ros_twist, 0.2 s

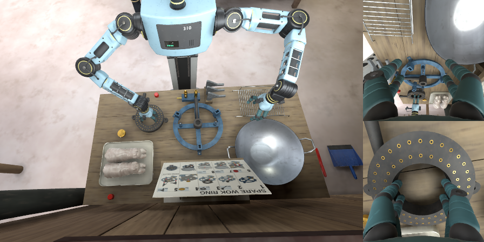R 333 -241 780, 0 0 -100, 14 99 0, 78, tips 18 -50 135, 19 44 138, -19 44 138, -19 -50 137. L 401 375 980, 0 -26 -97, 100 1 0, 83, tips 19 50 131, 19 -50 131, -19 -50 131, -19 50 131. Base. Camera 765 22 1831, -35 -4 -93, 3 100 -5

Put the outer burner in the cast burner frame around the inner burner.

right_twist: {linear: {x: 0.014, y: 0.078, z: 0.177}, angular: {x: 0.03, y: 0.00, z: 0.06}}
right_gripper: {position: 0.112}
right_thumb: {thumb_x: 0.005, thumb_y: -0.003, thumb_z: 0.002}
right_index: {index_x: 0.000, index_y: 0.000, index_z: 0.000}
right_middle: {middle_x: 0.000, middle_y: 0.000, middle_z: 0.000}
right_ring: {ring_x: 0.000, ring_y: 0.000, ring_z: 0.000}
left_twist: {linear: {x: -0.001, y: -0.002, z: 0.001}, angular: {x: 0.00, y: 0.00, z: 0.00}}
left_gripper: {position: 0.084}
left_thumb: {thumb_x: 0.000, thumb_y: 0.000, thumb_z: 0.000}
left_index: {index_x: 0.000, index_y: 0.000, index_z: 0.000}
left_middle: {middle_x: 0.000, middle_y: 0.000, middle_z: 0.000}
left_ring: {ring_x: 0.000, ring_y: 0.000, ring_z: 0.000}
cmd_vel: {linear: {x: 0.000, y: 0.000}, angular: {z: 0.00}}
